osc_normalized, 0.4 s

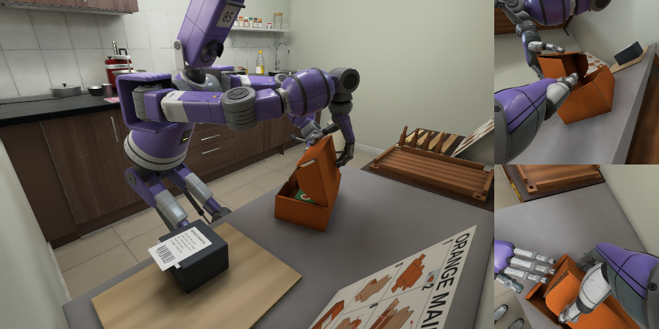R 600 18 928, -52 -9 -85, 83 15 -53, 85, tips 15 -3 125, 21 97 125, 4 97 125, -12 97 122. L 544 125 798, 21 -53 -82, -37 73 -57, 30, tips 55 -104 74, 27 -144 97, 4 -153 102, -18 -145 97. Base. Camera 728 -759 1238, -42 80 -43, 88 47 0

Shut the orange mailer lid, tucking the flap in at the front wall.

[-0.020, -0.002, -0.017, 0.011, -0.046, -0.002, -0.46, -0.004, -0.007, -0.001, 0.000, 0.000, 0.000, 0.000, 0.000, 0.000, 0.000, 0.000, 0.000, -0.001, -0.003, -0.001, 0.000, 0.000, 0.000, 0.38, 0.000, 0.000, 0.000, 0.000, 0.000, 0.000, 0.006, 0.006, 0.007, 0.000, 0.000, 0.000, 0.000, 0.000, 0.000]
